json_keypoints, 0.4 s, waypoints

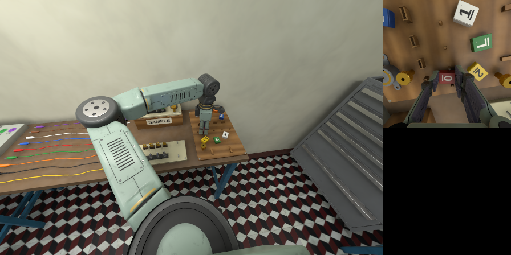R 679 -126 22, 0 0 -100, -99 17 0, 33. Base. Head -7 47. Camera 235 -9 516, 68 -8 -73, -12 -99 0
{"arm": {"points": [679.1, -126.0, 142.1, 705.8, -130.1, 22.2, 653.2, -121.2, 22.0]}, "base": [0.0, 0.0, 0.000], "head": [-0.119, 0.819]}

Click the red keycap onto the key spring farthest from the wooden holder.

{"arm": {"points": [674.0, -114.2, 191.9, 695.4, -114.8, 71.9, 653.3, -112.9, 71.8]}, "base": [-0.1, 0.2, 0.000], "head": [-0.119, 0.817]}
